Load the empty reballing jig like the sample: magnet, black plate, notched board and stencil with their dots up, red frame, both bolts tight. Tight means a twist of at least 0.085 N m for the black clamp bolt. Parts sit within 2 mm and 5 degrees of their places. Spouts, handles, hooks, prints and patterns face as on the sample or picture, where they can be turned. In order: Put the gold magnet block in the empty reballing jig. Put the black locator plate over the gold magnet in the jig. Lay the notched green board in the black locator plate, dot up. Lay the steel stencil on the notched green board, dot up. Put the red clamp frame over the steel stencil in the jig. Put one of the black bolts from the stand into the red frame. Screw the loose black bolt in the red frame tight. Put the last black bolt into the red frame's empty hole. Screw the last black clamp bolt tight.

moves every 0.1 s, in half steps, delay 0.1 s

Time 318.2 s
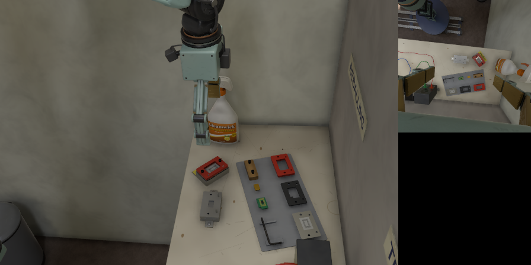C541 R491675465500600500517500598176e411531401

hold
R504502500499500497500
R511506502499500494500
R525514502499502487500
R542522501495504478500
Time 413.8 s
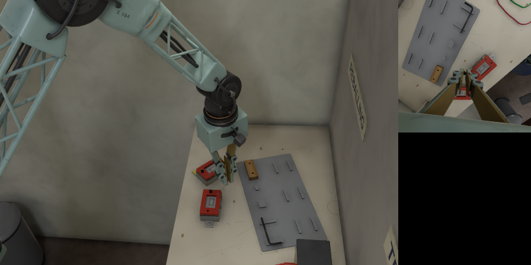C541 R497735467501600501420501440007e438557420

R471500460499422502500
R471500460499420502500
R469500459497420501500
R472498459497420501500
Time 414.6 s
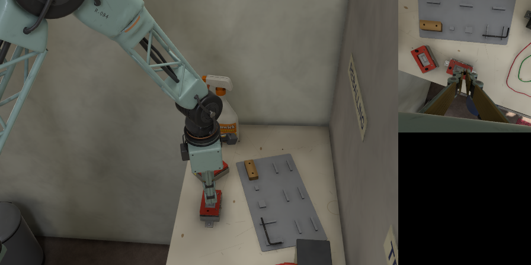C541 R485735450501600501521500402007e434550413

R492510490498476503500
R498512496
R500508500499498502500
R500502500
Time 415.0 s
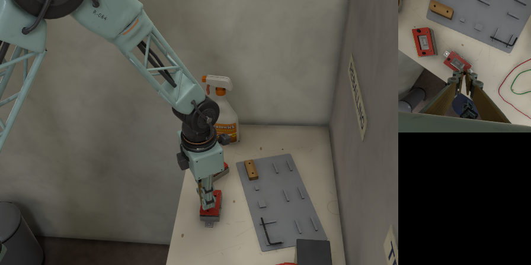C541 R484737448499600500537500407007e435551413

R500500500501500498500
hold
hold
R500502500
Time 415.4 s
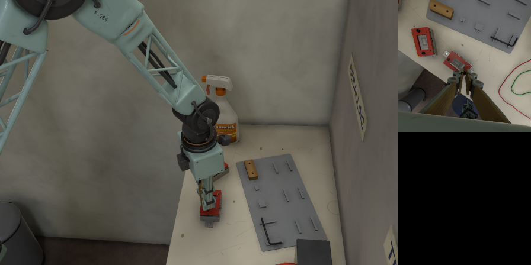C541 R484737448500600500537500407007e435551413

R498504499
R498508499
R500512500
R500514500
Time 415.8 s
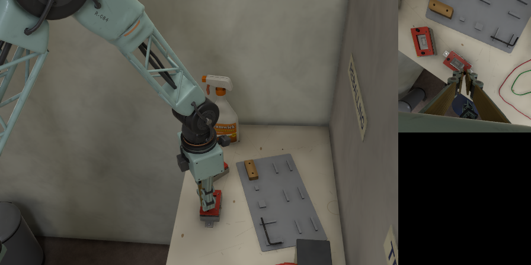C541 R484738448500600500537500407007e436552413

R500514500
R500512500
R500512500
R500510500
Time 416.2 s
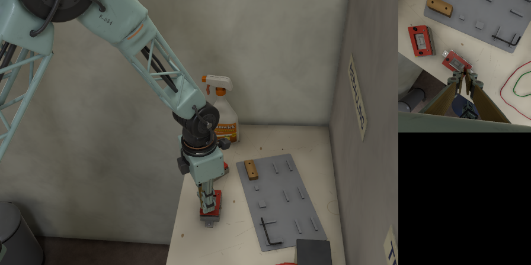C541 R484741448500600500537500407007e437553414

R500506500
hold
R500502500
hold
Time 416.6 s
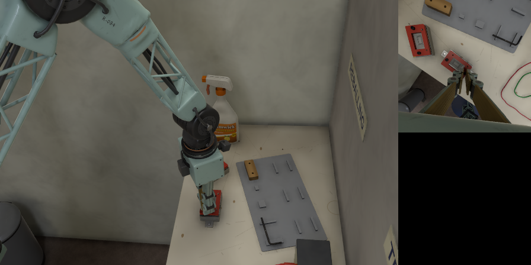C541 R484742448500600500537500407007e438554415

hold
R500500500500516500500
R500500500500536500500
R500500500500558500500
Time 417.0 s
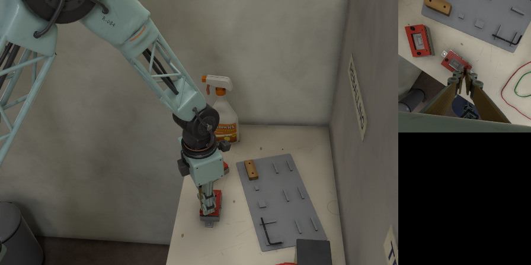C541 R484742448500600500529500404007e438554415

R500500500500572500500
R500500500502580501500
R500500500500582500500
R500500500500582500500
